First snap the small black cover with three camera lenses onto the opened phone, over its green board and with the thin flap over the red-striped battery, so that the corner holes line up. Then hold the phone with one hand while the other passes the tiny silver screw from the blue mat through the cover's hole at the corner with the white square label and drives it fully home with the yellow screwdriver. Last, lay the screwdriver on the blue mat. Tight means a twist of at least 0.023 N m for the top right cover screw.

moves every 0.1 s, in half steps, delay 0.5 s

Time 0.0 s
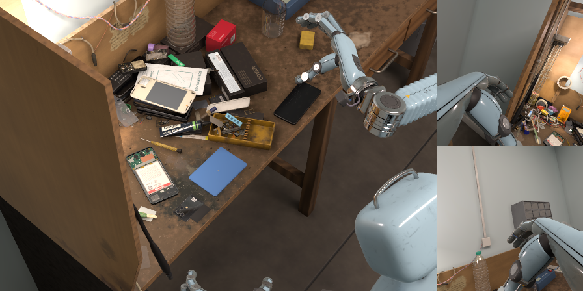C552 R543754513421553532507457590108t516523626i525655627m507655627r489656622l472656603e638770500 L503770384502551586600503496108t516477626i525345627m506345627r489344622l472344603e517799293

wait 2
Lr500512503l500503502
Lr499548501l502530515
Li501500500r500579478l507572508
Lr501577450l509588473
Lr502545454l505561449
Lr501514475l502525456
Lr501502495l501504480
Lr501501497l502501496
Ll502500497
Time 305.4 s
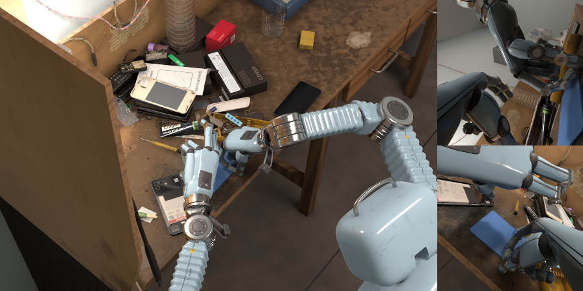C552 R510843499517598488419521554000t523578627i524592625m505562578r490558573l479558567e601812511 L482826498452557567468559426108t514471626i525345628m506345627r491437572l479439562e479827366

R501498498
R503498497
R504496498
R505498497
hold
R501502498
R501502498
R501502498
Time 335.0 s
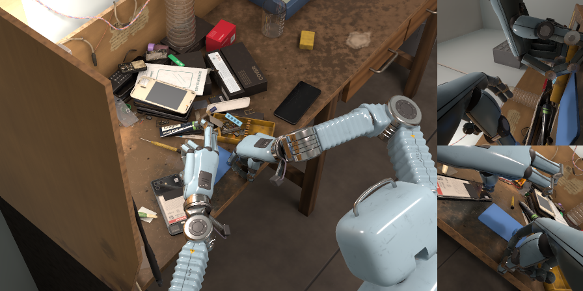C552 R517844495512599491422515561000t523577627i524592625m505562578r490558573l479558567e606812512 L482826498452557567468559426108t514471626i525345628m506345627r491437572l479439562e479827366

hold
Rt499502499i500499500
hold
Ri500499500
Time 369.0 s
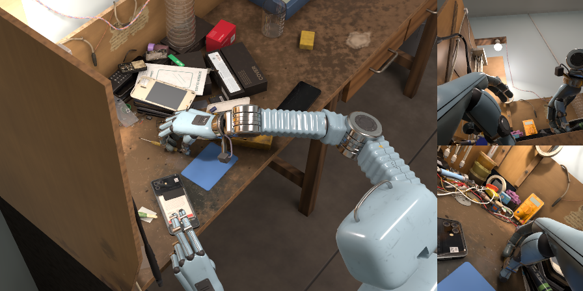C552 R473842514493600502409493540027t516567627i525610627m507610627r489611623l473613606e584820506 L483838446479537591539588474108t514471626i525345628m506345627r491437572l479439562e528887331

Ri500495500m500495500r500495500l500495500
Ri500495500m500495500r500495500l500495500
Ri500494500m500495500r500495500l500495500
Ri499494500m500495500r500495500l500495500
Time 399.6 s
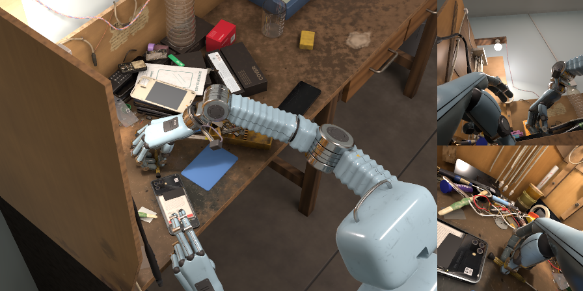C552 R459842502502600500401502488003t517579627i525598627m506599627r489608623l473610606e564817494 L483838446479536591540588474108t514471626i525345628m506345627r491437572l479439562e527887331

hold
Rt501503499
Ri499498499
Rt501504499i499497499m500497499
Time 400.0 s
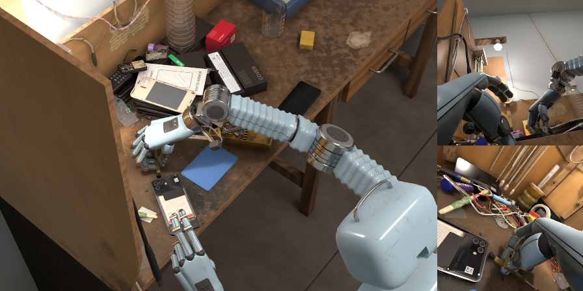C552 R459843503503600500401503488004t517578627i525597627m506599627r489608623l473610606e564817494 L483838446479537591540588474108t514471626i525345628m506345627r491437572l479439562e528887331

Rt501502500
hold
Rt501504499m500497499
hold
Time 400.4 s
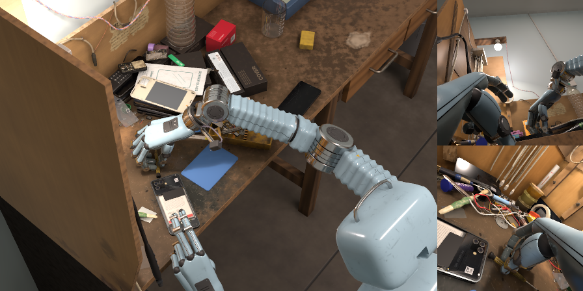C552 R459843503503600500401503488003t517579626i525597627m506599627r489608623l473610606e564817494 L483838446479537591540588474108t514471626i525345628m506345627r491437572l479439562e528887331

hold
hold
hold
hold
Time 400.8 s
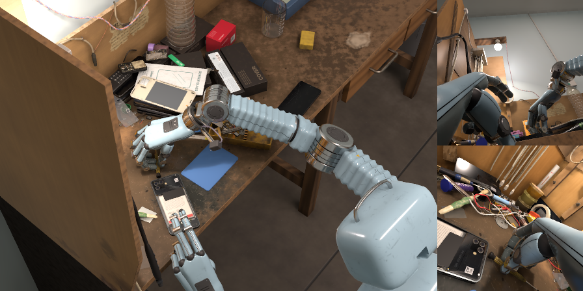C552 R459843503503600500401503488001t518579626i524597627m506597627r489608623l473610606e564817494 L483838446479537591540588474108t514471626i525345628m506345627r491437572l479439562e527887331

hold
R501498499
R501496499
hold
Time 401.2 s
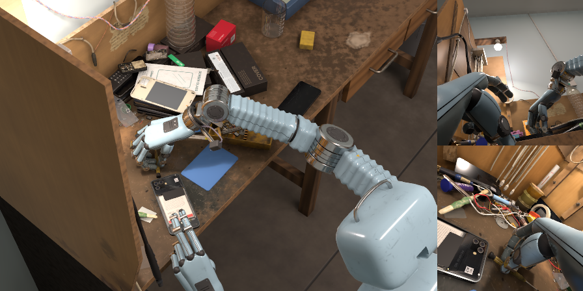C552 R459843503503600500401503488001t518580626i524597627m506597627r489608623l473610606e564817494 L483838446479537591540588474108t514471626i525345628m506345627r491437572l479439562e527887331

R500494500
R500494500
R500496500
hold
hold
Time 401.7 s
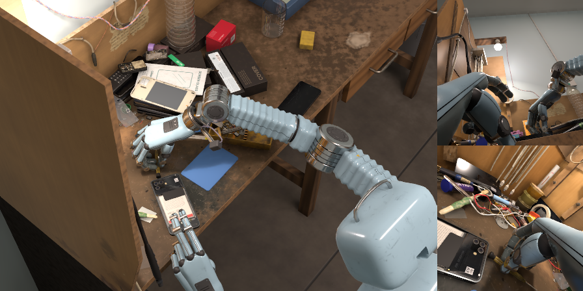C552 R459842502503600500401503488001t518580626i524597627m506597627r489608623l473610606e564817494 L483838446479537591540588474108t514471626i525345628m506345627r491437572l479439562e527887331

hold
hold
R501500501
R500502506500498500500
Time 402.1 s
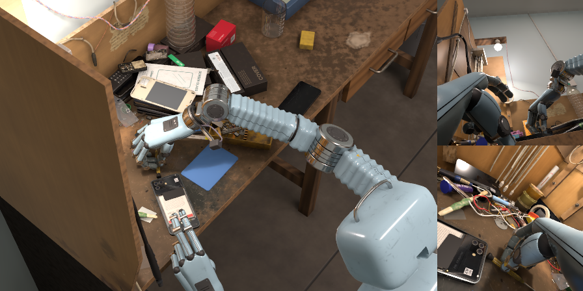C552 R459842502503600500401503488000t518582626i524596627m506595626r489608623l473610606e564816494 L483838446479536591539588474108t514471626i525345628m506345627r491437572l479439562e527887331

R500504511500496500500
R498502516500494500500m500499500
R497502520500492500500t500502500
R497502520500492500500
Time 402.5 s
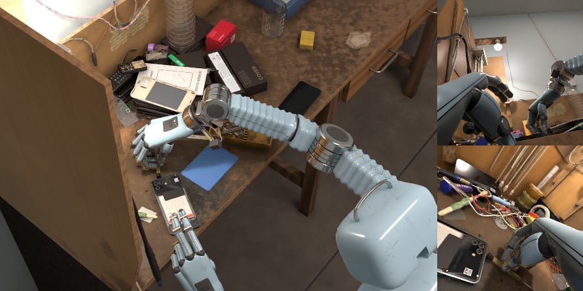C552 R459842502503600500401503488000t518582626i524595627m506595626r489608623l473610606e564816494 L483838446479537591540588474108t514471626i525345628m506345627r491437572l479439562e527887331

R498502518500492500500t500502499
R498502516500494500500
R497502511m500499499
hold
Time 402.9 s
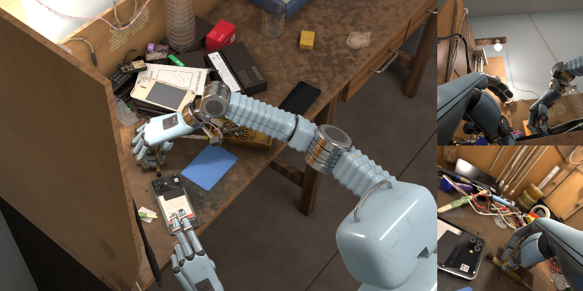C552 R459842505503600500401503485000t518582626i524595627m506595626r489608623l473610606e562815492 L483838446479536591539588474108t514471626i525345628m506345627r491437572l479439562e528887331

hold
hold
Rm500499500
hold
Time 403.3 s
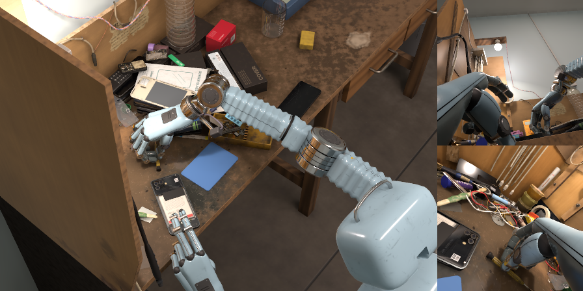C552 R458842508502600500402502479000t518583625i524596627m506594626r489608623l473610606e557811486 L483838446478536591540588474108t514471626i525345628m506345627r491437572l479439562e528887331

R501500501
R501496501
R500490500
R500482497501506501500
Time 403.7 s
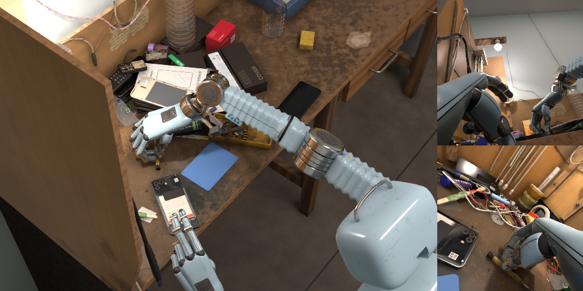C552 R458842509503600500402503479000t518583625i524596627m506594625r489608623l473610606e556809485 L483838446479536591540588474108t514471626i525345628m506345627r491437572l479439562e527887331

R501480496501510501500
R503490497
R500494497499502501500
hold
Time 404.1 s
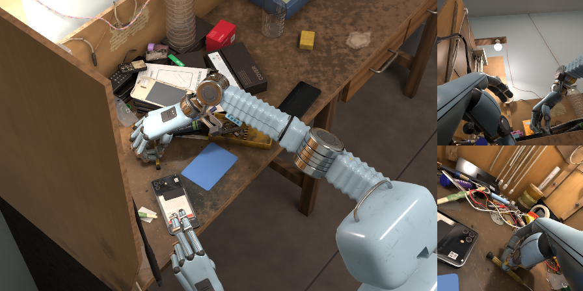C552 R458842509503600500402503479000t518583625i524596627m506593625r489608623l473610606e556809485 L483838446479537591540588474108t514471626i525345628m506345627r491437572l479439562e527887331

hold
hold
R501496496500516500500t498492502i501509501m500512502r500498500l500498500
R502494493501530501500t498487503i501512501m500515502r500503500l500503500
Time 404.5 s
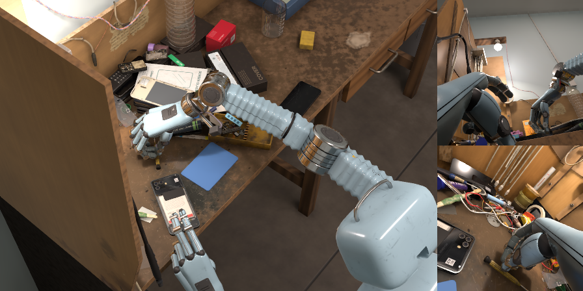C552 R458839509502600501401502484000t518583625i524596627m506593625r489608623l473610606e559810488 L483838446479537591539588474108t514471626i525345628m506345627r491437572l479439562e527887331

R503494489500534503500t499490501i500513501m500515502
R502494487500536503500t500494500i500508500r500504500l500504500e529502524
R502494487500536503500t500498499e524494516
R503492489500536503500t500496500
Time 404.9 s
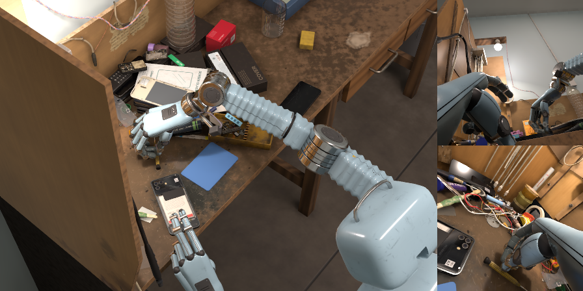C552 R458838509502600500401502484000t518583625i524596627m506593625r489608623l473610606e559811488 L483838446479537591540588474108t514471626i525345628m506345627r491437572l479439562e527887331

R503492489500536503500t499493501m500501500
R502494487500536503500t499494500
R502494490500534503500t500502498
R502494490500534503500t500502499
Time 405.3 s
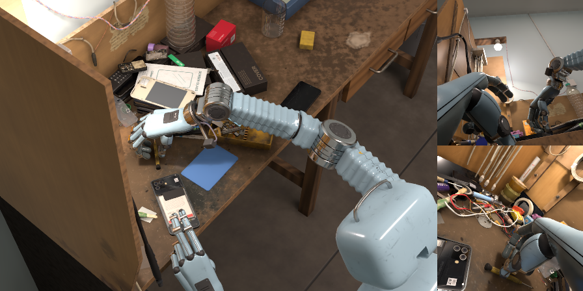C552 R458837507501600501400500510020t517573627i525609628m506609627r489610623l472613606e566813495 L483838446479537591540588474108t514471626i525345628m506345627r491437572l479439562e527887331

R502498490501536501500
R502498493501536501500
R501500496501536501500
R501500496501536499500
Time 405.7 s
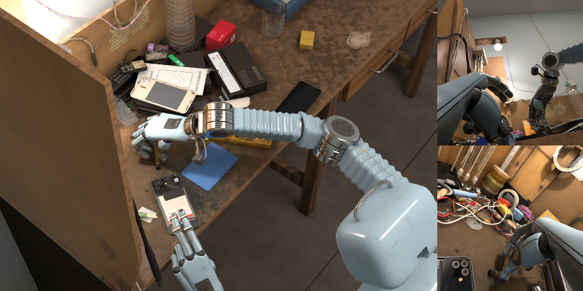C552 R458836504498600501407498537028t516565628i525610627m506610627r489611623l472614606e567812496 L483838446479537591540588474108t514471626i525345628m506345627r491437572l479439562e528887331

R500500494501536499500
R501500496501536501500
R501500496503536500500
R501500496501536499500
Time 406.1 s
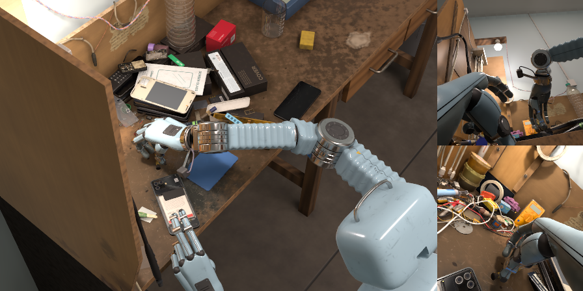C552 R459835503497600502421496561026t516567627i525610627m506610627r489611623l472614606e563811493 L483838446479536591540588474108t514471626i525345628m506345627r491437572l479439562e528887331

R502500493503534500500
R503500494503534500500
R501500496501536501500
R501500496501534501500
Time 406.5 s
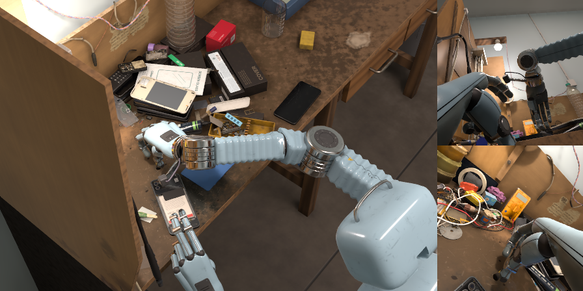C552 R459835502497600504441495580026t516567627i525610627m506610627r489611623l472614606e556809485 L483838446478537591540588474108t514471626i525345628m506345627r491437572l479439562e528887331

R500500497501526499500
R500500497501518499500
R503500497
hold
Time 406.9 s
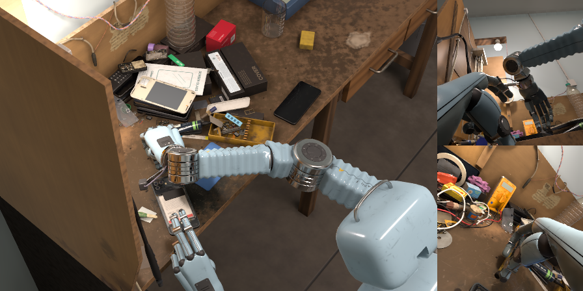C552 R459836501498600506465494593026t516567627i525610627m506610627r489611623l472614606e548807473 L483838446478537591540588474108t514471626i525345628m506345627r491437572l479439562e528887331

hold
R499498499
R500498500
R500500500
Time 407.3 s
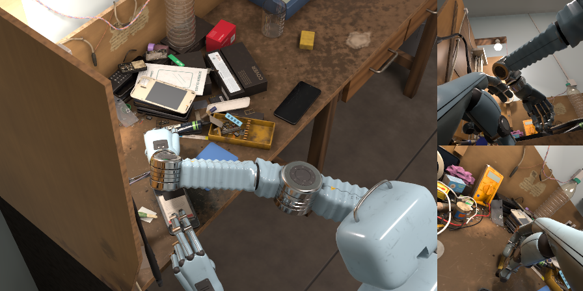C552 R459836501499600506485494599026t516567627i525610627m506610627r489611623l472614606e541805456 L483838446478537591540588474108t514471626i525345628m506345627r491437572l479439562e528887331

R501506501
R504512501
R507516504
R506520506
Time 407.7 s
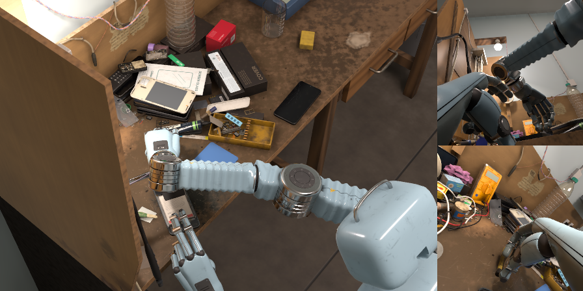C552 R459836501499600507486493599026t516567627i525610627m506610627r489611623l472614606e541805455 L483838446479537591540588474108t514471626i525345628m506345627r491437572l479439562e528887331

R503518503
R501516501
R500510500
R501506499
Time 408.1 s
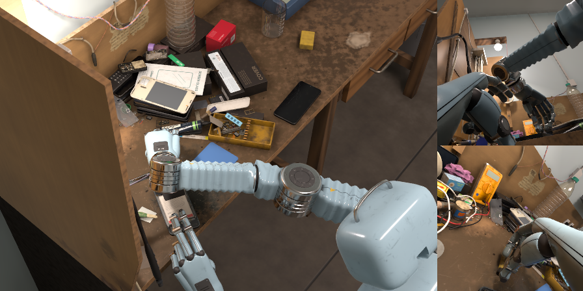C552 R460837501499600507485493599026t516567627i525610627m506610627r489611623l472614606e541806458 L483838446479536591540588474108t514471626i525345628m506345627r491437572l479439562e528887331

R501502499
hold
hold
hold
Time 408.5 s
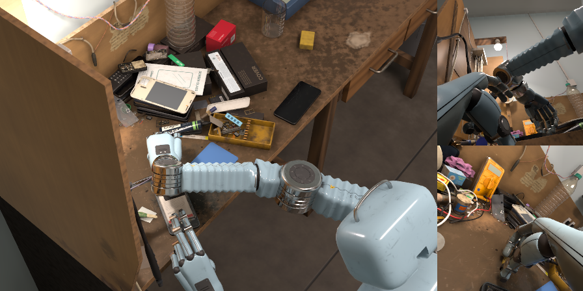C552 R460841502499600507485493599026t516567627i525610627m506610627r489611623l472614606e542809461 L483838446479537591540588474108t514471626i525345628m506345627r491437572l479439562e528887331

hold
hold
Rt500505501i500495500m500495500r500495500l500495500
Rt500506500
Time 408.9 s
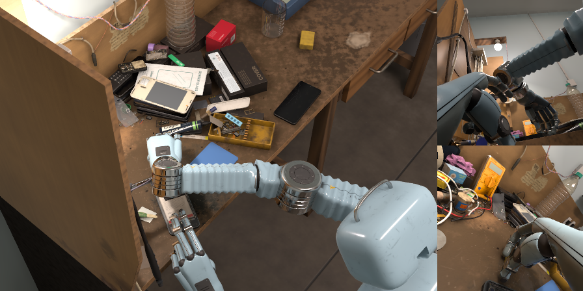C552 R460842501499600507485493599027t516567627i525610627m506610627r489611623l472614606e542809461 L483838446479536591540588474108t514471626i525345628m506345627r491437572l479439562e528887331

Ri500495500m500495500r500495500l500495500
Ri500495500m500495500r500495500l500495500
Rt500498501i500495500m500495500r500495500l500495500
Ri500494500m500495500r500495500l500495500
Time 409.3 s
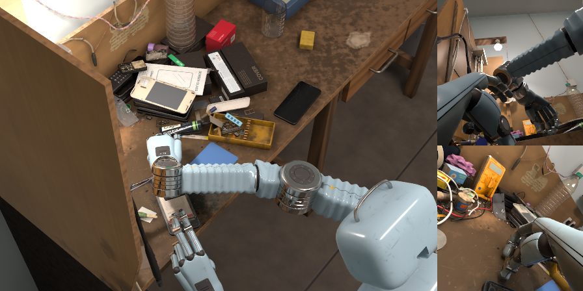C552 R460842501499600507485493599027t516567627i525610627m506611627r489611623l472614606e542809461 L483838446479537591540588474108t514471626i525345628m506345627r491437572l479439562e528887331

Ri500494500m500495500r500495500l500495500
Ri499494500m500495500r500495500l500495500
Ri499494500m500495500r500495500l500495500
Ri500495500m500495500r500495500l500496500
